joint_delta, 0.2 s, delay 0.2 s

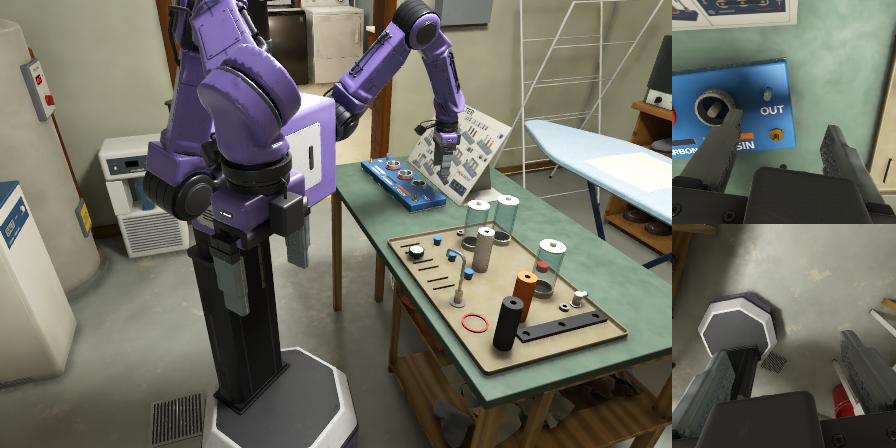R joints 170 -14 -35 100 47 -95 -8, 419 -383 416, 0 0 -100, 0 -100 0, 94. L joints 149 19 -65 114 45 -47 -39, 234 602 154, 0 0 -100, 63 -78 -1, 70. Torso joints 725. Base. Camera 723 -674 736, -50 70 -51, 82 58 -1

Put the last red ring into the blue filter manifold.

R500501500500500500500500 L499361628534506464564500 B500500500
